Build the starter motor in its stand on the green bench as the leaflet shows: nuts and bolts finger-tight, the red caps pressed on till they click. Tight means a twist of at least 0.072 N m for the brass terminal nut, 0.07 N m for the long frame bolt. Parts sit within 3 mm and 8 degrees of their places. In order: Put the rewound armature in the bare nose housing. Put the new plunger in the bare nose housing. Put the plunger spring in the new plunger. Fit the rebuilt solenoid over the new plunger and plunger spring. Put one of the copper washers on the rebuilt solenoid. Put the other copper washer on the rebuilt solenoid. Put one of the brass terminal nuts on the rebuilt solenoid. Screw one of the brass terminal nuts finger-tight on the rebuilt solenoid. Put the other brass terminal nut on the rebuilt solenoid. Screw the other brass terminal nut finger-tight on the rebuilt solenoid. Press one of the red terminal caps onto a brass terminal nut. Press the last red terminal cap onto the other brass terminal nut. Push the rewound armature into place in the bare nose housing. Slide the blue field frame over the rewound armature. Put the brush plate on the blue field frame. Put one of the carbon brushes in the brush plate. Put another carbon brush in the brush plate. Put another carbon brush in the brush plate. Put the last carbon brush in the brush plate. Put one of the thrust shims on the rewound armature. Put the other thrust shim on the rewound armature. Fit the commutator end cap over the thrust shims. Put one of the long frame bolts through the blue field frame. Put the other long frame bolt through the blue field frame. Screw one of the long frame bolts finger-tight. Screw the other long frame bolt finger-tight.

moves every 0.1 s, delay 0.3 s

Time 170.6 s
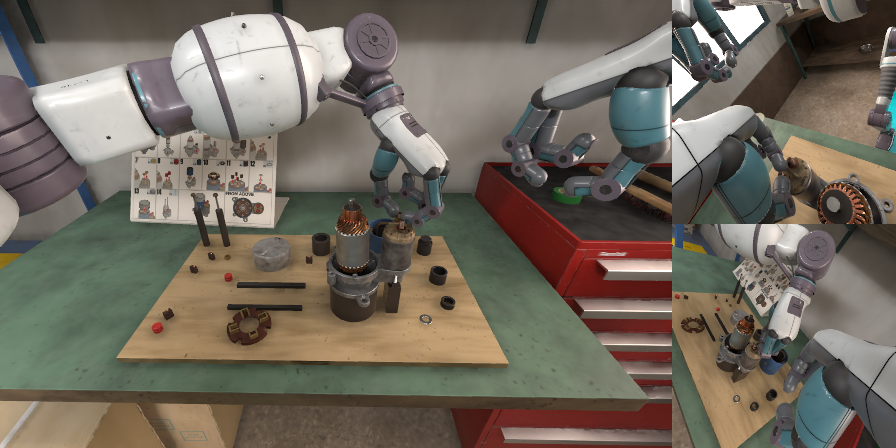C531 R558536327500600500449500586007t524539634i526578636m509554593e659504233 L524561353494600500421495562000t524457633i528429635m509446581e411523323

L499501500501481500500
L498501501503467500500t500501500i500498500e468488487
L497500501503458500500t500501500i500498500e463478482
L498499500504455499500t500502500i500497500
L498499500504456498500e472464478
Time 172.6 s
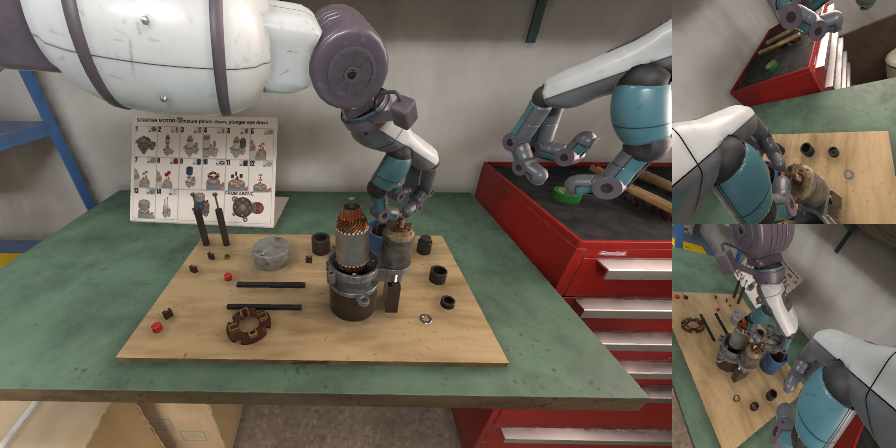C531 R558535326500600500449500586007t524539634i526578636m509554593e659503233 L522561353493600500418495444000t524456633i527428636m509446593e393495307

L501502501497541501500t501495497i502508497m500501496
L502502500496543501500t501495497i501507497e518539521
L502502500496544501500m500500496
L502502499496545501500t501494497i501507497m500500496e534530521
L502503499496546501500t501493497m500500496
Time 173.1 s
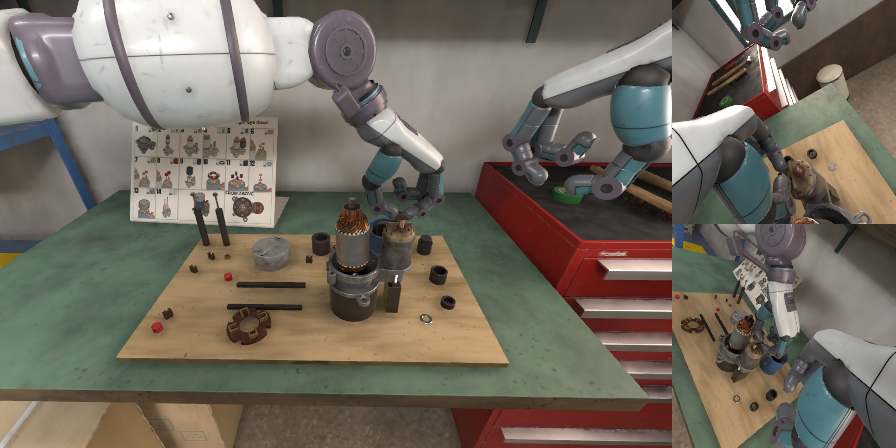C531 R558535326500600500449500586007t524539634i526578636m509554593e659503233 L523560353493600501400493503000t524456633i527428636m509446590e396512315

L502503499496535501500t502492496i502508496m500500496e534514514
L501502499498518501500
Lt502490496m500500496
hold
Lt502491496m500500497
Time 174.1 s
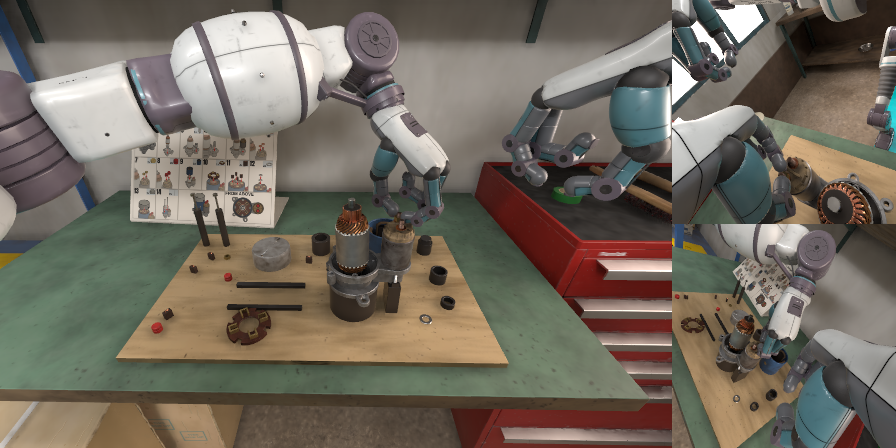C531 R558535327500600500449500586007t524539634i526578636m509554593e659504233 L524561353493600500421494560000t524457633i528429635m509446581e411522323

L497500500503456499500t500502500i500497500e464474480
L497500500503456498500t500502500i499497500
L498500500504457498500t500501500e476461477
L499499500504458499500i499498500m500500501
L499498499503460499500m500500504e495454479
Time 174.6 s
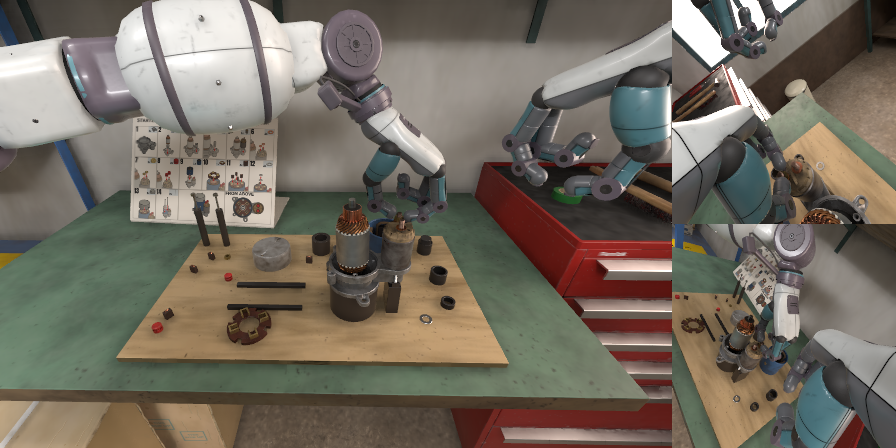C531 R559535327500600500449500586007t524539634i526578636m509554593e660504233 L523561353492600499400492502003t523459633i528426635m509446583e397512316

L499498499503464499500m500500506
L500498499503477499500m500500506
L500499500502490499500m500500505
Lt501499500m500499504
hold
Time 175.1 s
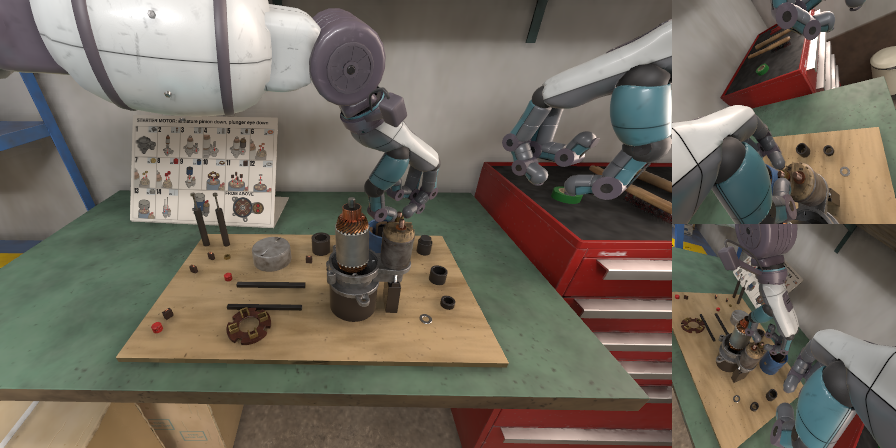C531 R558535327500600500449500586007t524539634i526578636m509554593e659503233 L522561353493600499418494443004t523460633i527424635m509446589e394493307

hold
hold
L501500499500502500500t500497500i500503501
L500500500500505500500t500495500i500504501
L500501501499517500500i500505500
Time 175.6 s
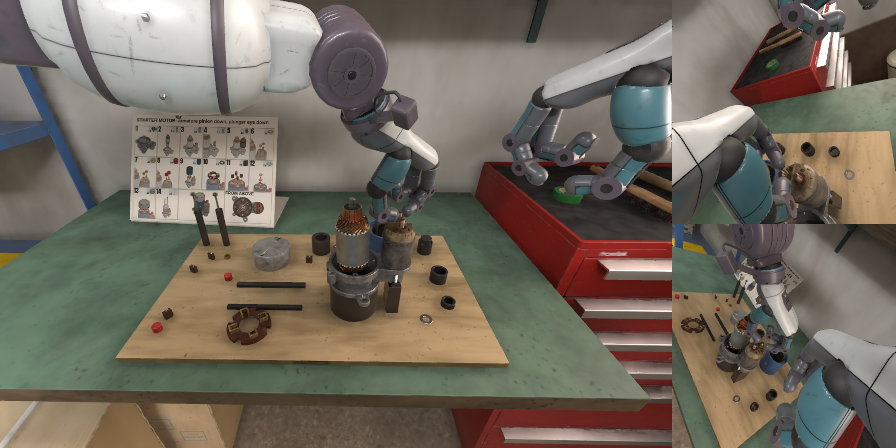C531 R558535326500600500449500586007t524539634i526578636m509554593e659503233 L522561353493600500419495441003t524459633i527424635m509445592e394492307

L500501501498529501500t500496500i501505500e497529512
L501502501497538501500t500501499i500502499
L502502501497541500500t500497497i501505497m500500498
L502503500496542500500t501494496i502507496m500501496e516540521
L501502500496544501500t501491496i502508496
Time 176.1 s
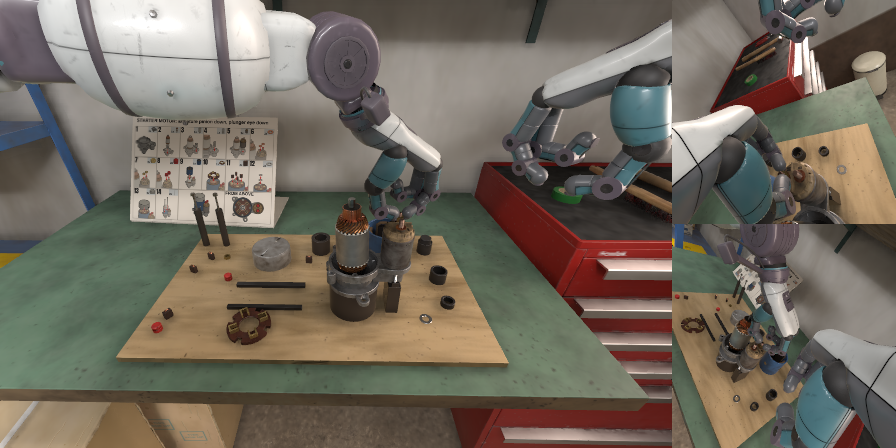C531 R558535326500600500449500586007t524539634i526578636m509554593e659503233 L523561353493600501404493473000t524456634i527428636m509445592e394503311

L502502499496546501500m500500496e535531522
L502502498496546501500i501508496m500500496
L502502498497535501500m500500496e533515514
L501502499498518501500m500500496
hold
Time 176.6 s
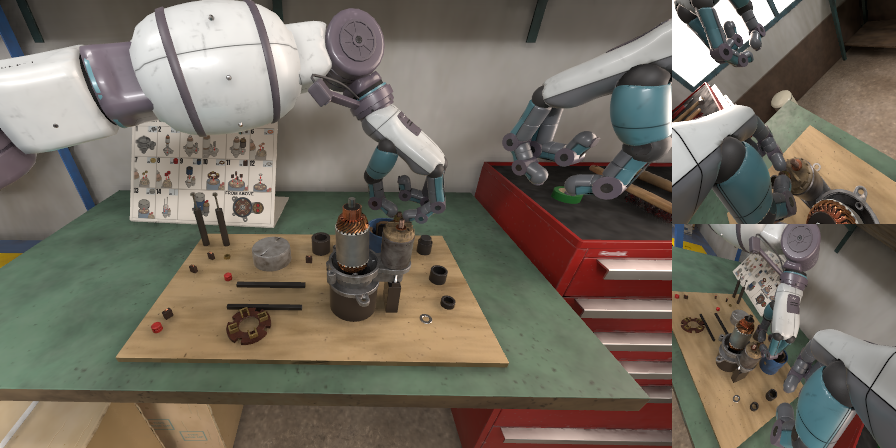C531 R558535326500600500449500586007t524539634i526578636m509554593e659503233 L523560353494600501413494548000t525456633i527428636m509446587e406520321

Lm500500496
hold
Lt500492496m500499497
L500501499500499501500t500496498i500504498m500499500
L500501499500498501500t500501500i500500501m500500502
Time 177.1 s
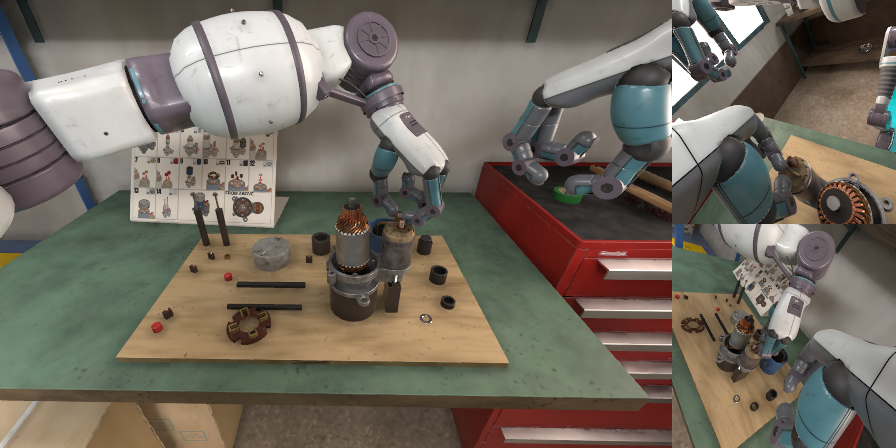C531 R558535326500600500449500586007t524539634i526578636m509554593e659503233 L524561353494600500421495562000t525456633i527428635m509446581e411522323

L500501499501487500500i500499500
L499501500502472500500e473489489
L498501500503461500500t500501500i500497500e465478483
L498500500503456499500t500502500
L498500500504455499500i499496501e469467478
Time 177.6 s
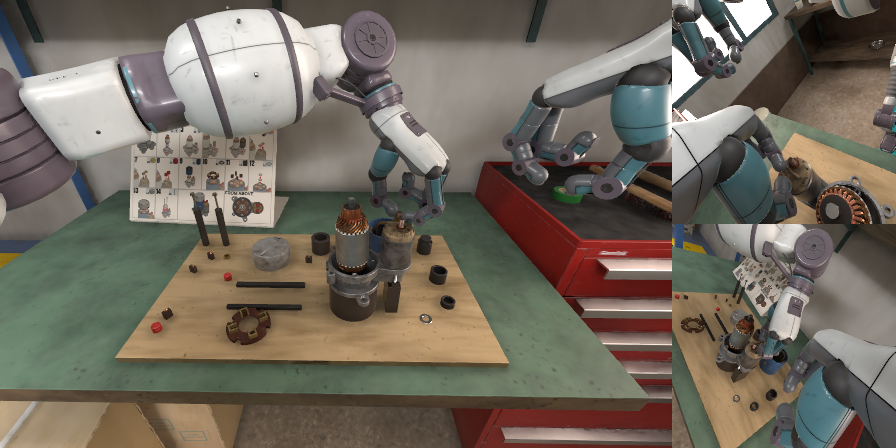C531 R559535326500600500449500586007t524539634i526578636m509554593e659503232 L524561353492600500411493546000t525457633i527428635m509446582e406520321

L498500500504457498500e477461477
L499498500504459498500m500500505
L499498499503460498500m500500507e495454478
L499498499503464499500m500500508
L499499500503477499500i500501500m500500506
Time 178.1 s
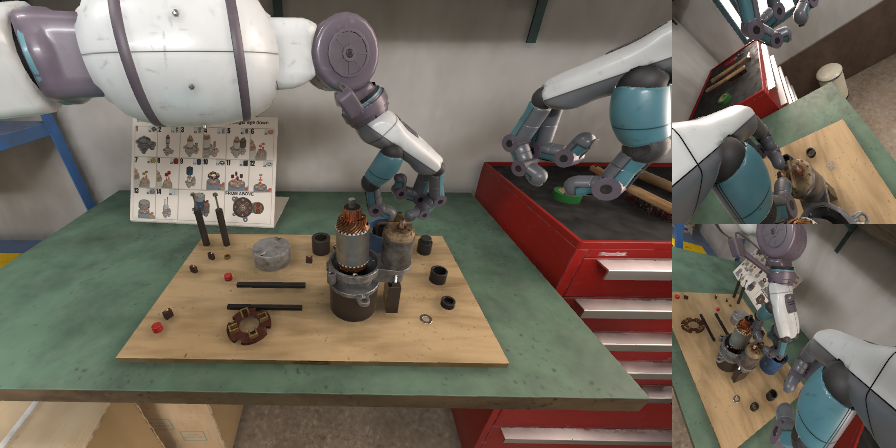C531 R559535326500600500449500586007t524539634i526578636m509554593e659504233 L523561353492600499404492473004t525459633i526424636m509446583e394502311

L500500500502490500500
hold
Lm500500501
hold
hold
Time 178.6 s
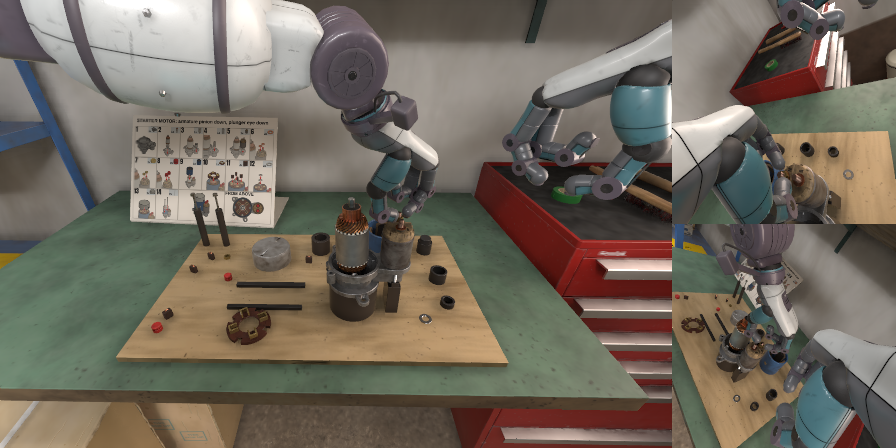C531 R558535326500600500449500586007t524539634i526578636m509554593e659503233 L522561353493600500419494441004t525460633i526425636m509446592e395490306

L500500500500502500500t500497500i501504500
L500500500500505500500t500495500i501505500e495516506
L500501501499515500500i501505500e492532512
L500501501498526500500t500496500i500501499
L500502501497534500500t500499499i500503498
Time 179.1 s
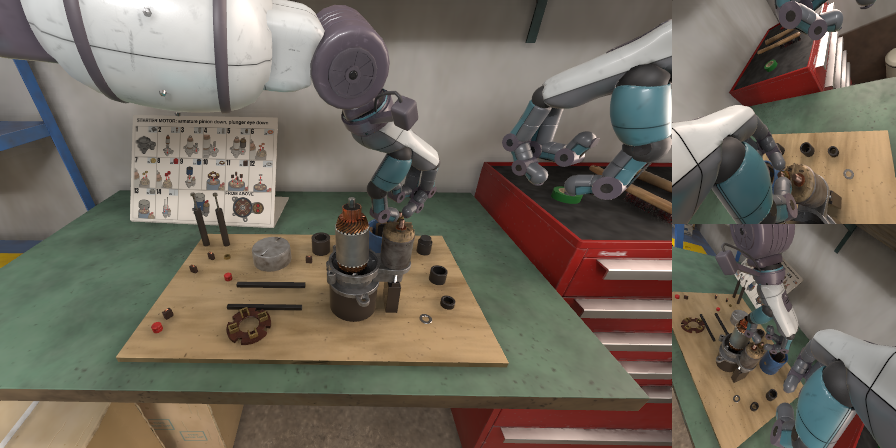C531 R558535327500600500449500586007t524539634i526578636m509554593e659503233 L522561353493600500417494444000t525457633i527427636m509446593e394493307

L501502500497538500500t500497498i501506497m500500497
L502501500496541500500t500495496i501509495m500501496e514539519
L502501500496543501500t501493496
L502502499496545501500i502509496m500500496e534528521
L502502498496546501500m500500496
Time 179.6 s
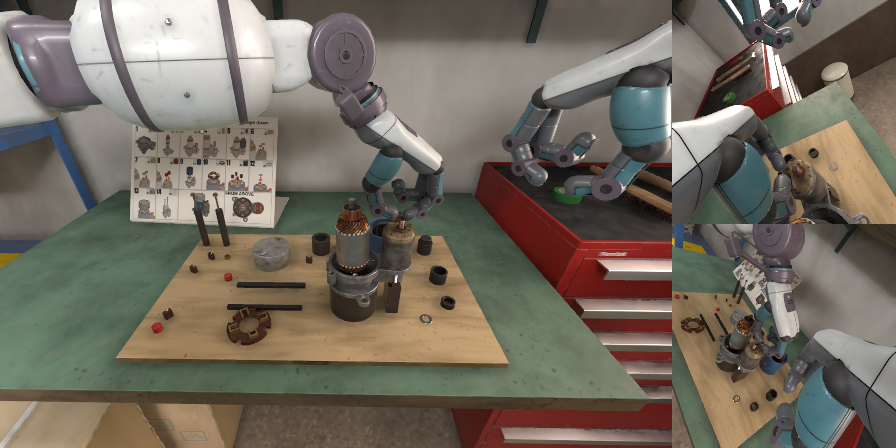C531 R558535326500600500449500586007t524539634i526578636m509554593e659503233 L523561353493600501400493498000t525456633i527428636m509446590e395513315

L502502498497540501500t500491496m500500496
L501502499498523501500m500500496
L500502499499508501500
Lm500500496
hold
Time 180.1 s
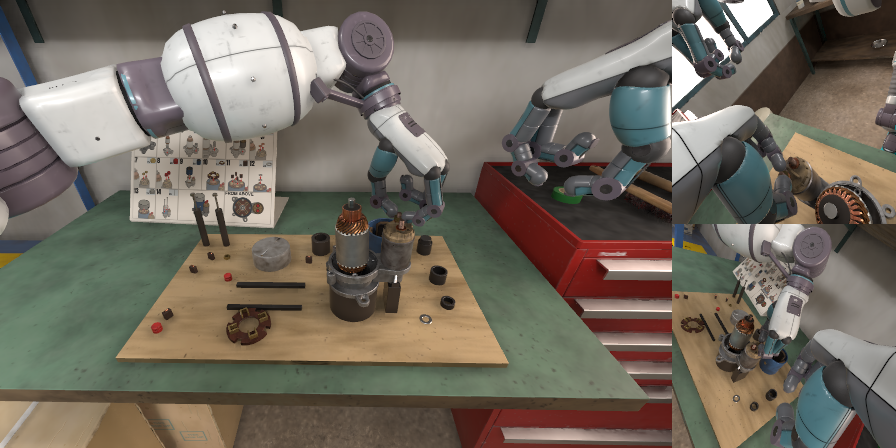C531 R558535326500600500449500586007t524539634i526578636m509554593e659503232 L524561353494600501421495561000t525457633i527428636m509446584e410524323

Lt500495498i501505498m500500499
L500502499500499501500t500499500i500501500m500500502
L500502500500492501500t500501500i500499500e494494497
L499501500501479501500
L498501500502467500500t501501500i500498500e470484487
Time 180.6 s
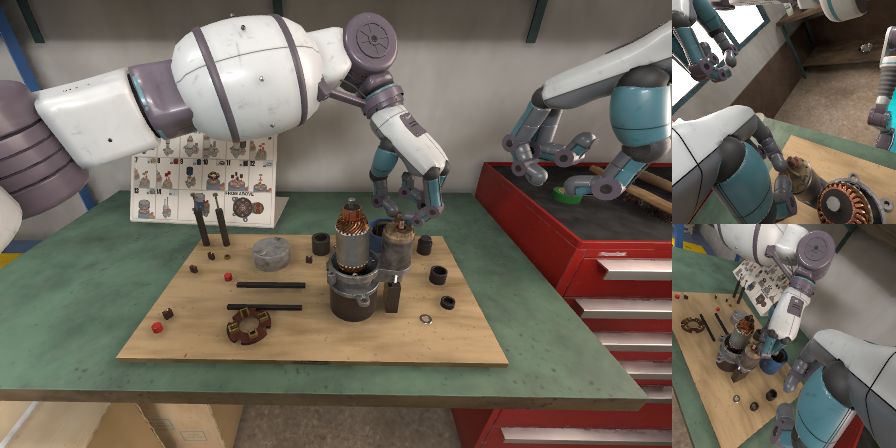C531 R558535327500600500449500586007t524539634i526578636m509554593e659503233 L524561353494600500421495561000t525457633i527428636m509446581e411524323

L498500500503461499500t500502500
L498500500504459499500t500502500i499496501e467471480
L498500500504458499500t500501500i499496501
L499500500504458499500
L499500500503459499500i500499500m500500504e488460480
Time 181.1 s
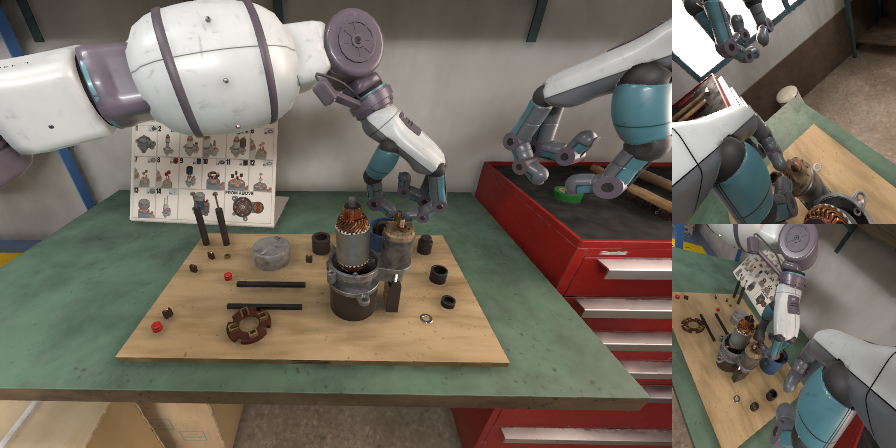C531 R559535326500600500449500586007t524539634i526578636m509554593e660503233 L523561353492600499401492512002t525459633i527427635m509446583e399515317

L499499499503465498500t499500500m500500507
L499498499503479498500m500499508
L499499500502492499500
L499500501m500499503
L500501501
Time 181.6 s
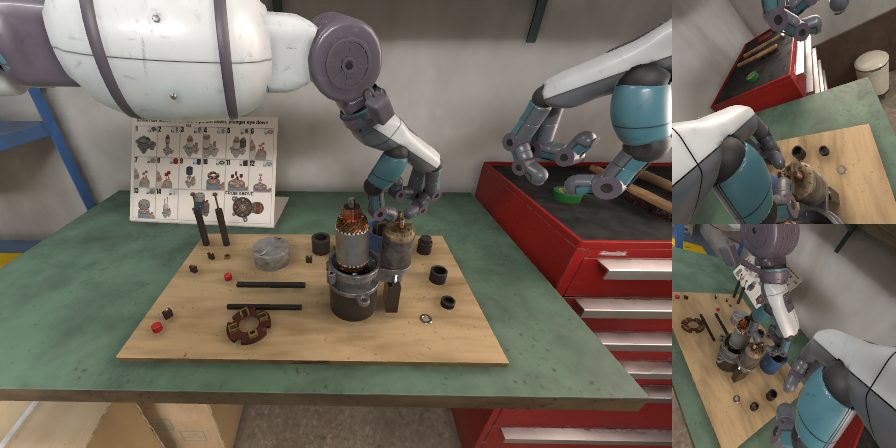C531 R558535326500600500449500586007t524539634i526578636m509554593e659503233 L522561353493600500412494453004t525460633i527424636m509446589e393499309

L501500500500503500500m500500501
L501500500499513500500e500511505
L500500500498523500500
L500501501498528500500
L500502501498526500500
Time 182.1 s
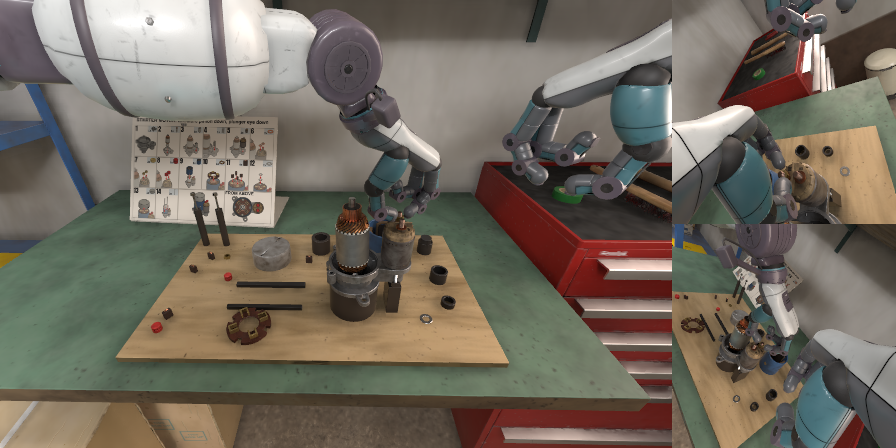C531 R558535326500600500449500586007t524539634i526578636m509554593e659503233 L523561353493600500409494458004t524460633i527424636m509446592e393500310

L501501501499516500500
L501500500
hold
hold
hold
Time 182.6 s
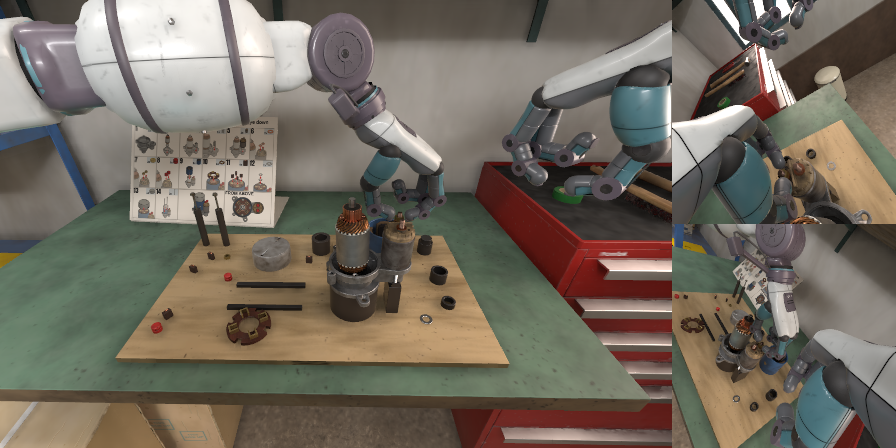C531 R558535326500600500449500586007t524539634i526578636m509554593e659503232 L523561353494600501401494491004t524460633i527424636m509446592e394510314

hold
L499501501
L499501501e500497499
hold
hold
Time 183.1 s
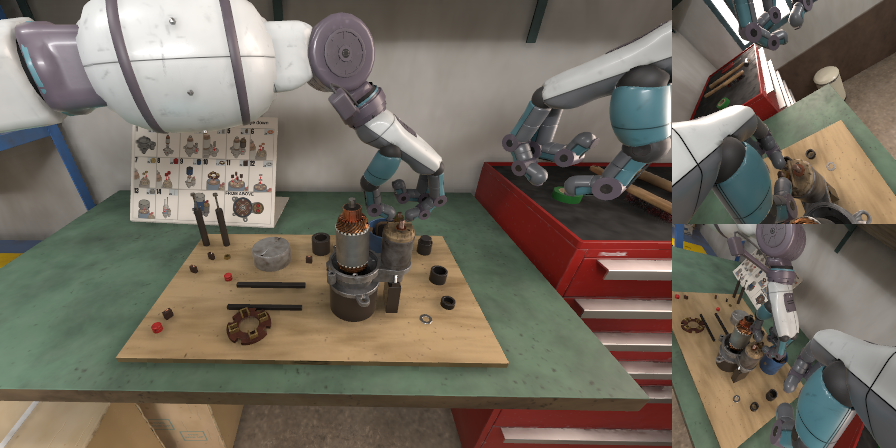C531 R558535326500600500449500586007t524539634i526578636m509554593e659503232 L523561353494600500401494490004t524460633i527424636m509446592e394510314

hold
Lt500499500i500501500
L500500500499501500500t500496500i500505500
Lt500495500i500506500
L500500500500504500500i500503500
L500501500500514501500t500496500i500500499
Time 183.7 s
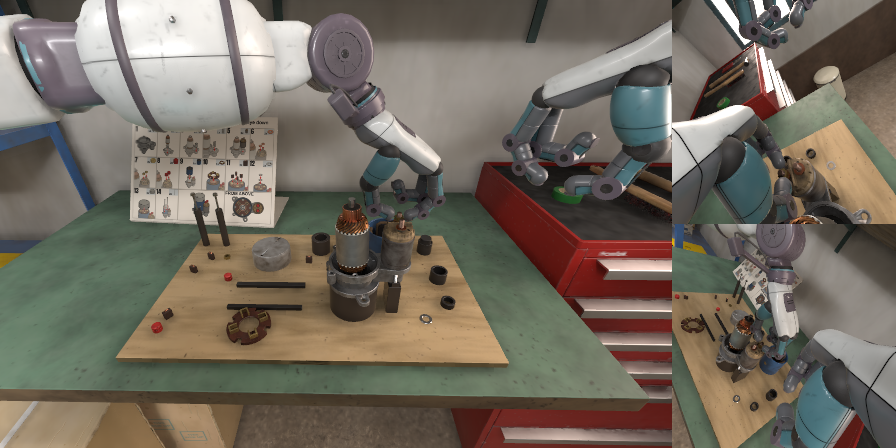C531 R558535326500600500449500586007t524539634i526578636m509554593e659503233 L522561354494600500401494491002t524458633i527425636m509446592e394510314

L501501500498524501500t501494496i502509495m500500499
L502502500497531501500t501488492i503517490m500500496e522521515
L502502500497534500500t502484490i504520489
L501501500498535500500m500500496
L501501499498532501500t501481490i504520489m500500496e530514513
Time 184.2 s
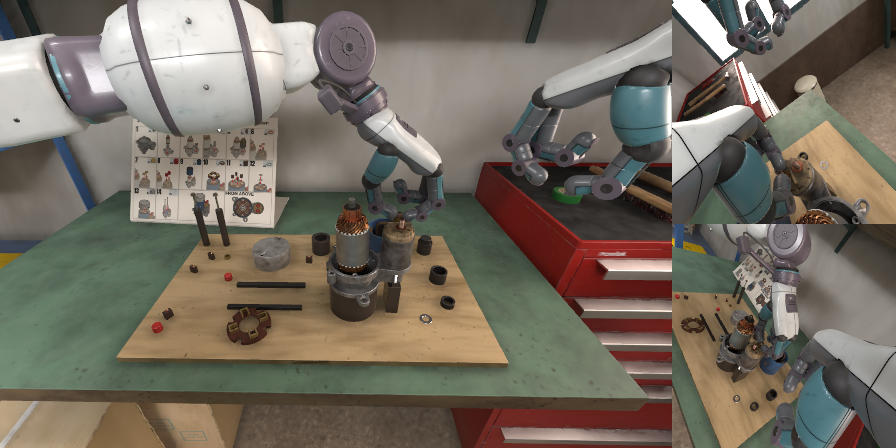C531 R558535326500600500449500586007t524539634i526578636m509554593e659503233 L523561354493600500402493520000t525455633i527427636m509446591e399517318

L500502499498521501500i504521488m500500496
L500503499499510501500t501481489m500500496
hold
L498503499500501501500i504521487m500500496
Lt501485492i503516491m500500498
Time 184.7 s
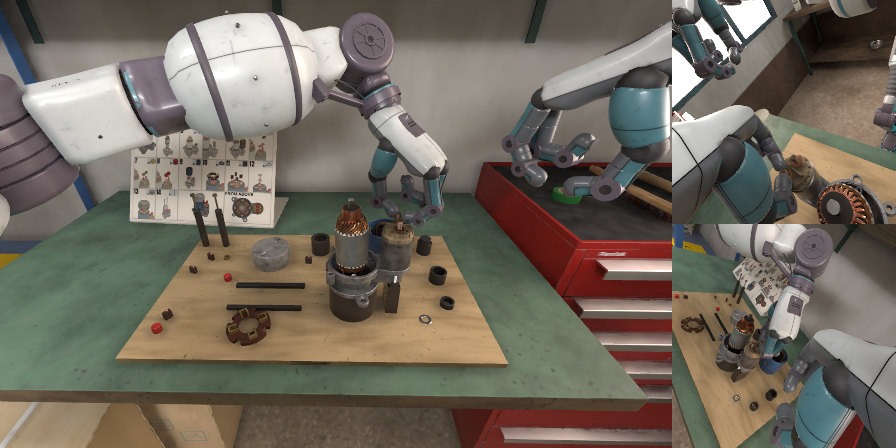C531 R558536327500600500449500586007t524539634i526578636m509554593e659504233 L524561354494600500419495559000t526455633i527428636m509445584e409523323

L498503500500500501500t500495497i501506497m500500501
L499503500500497501500t500501500i499500500
L498504500501487501500i498499500
L497503500502475501500t501501500i499498500e477487490
L497501499503468500500t501502500i500497501
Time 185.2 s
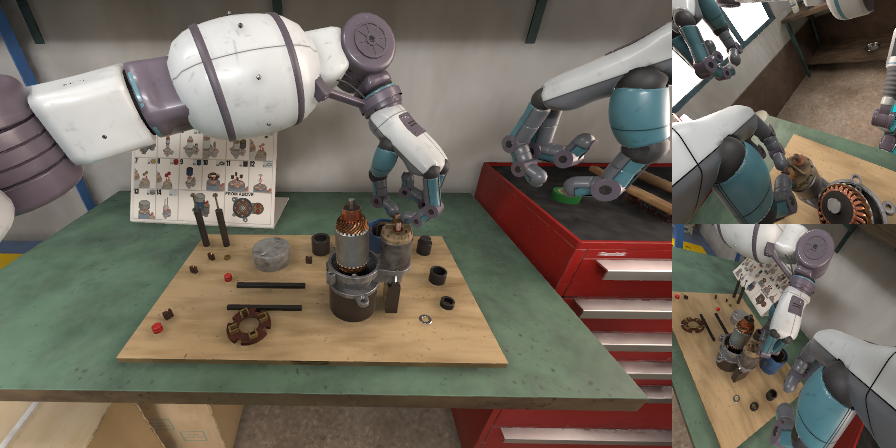C531 R558536327500600500449500586007t524539634i526578636m509554593e659504233 L524561354494600500418495558000t525456633i528428636m509445583e410523323

L497500499503466499500t501503500i500496501
L498500499503465499500t500503500e471476482
L498500500503467499500t500501500i500497500
L500499500502479499500t499500500i499499500m500500503
Li500501499m500500506
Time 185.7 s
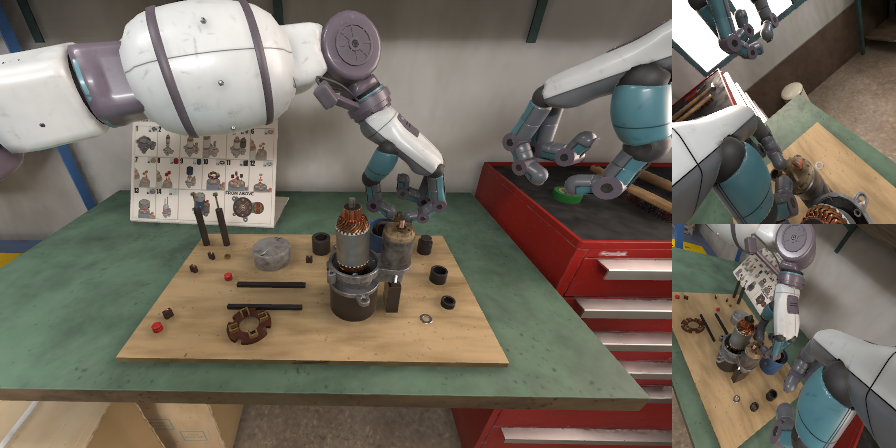C531 R559535326500600500449500586007t524539634i526578636m509554593e660504233 L523562354492600499401492509004t526459633i527424636m509445583e398514317

L500500500501498499500t499500500i500501499m500500507
Lt499500500i500501499m500500505
Lm500500503
L500500500t499500500m500500502
hold
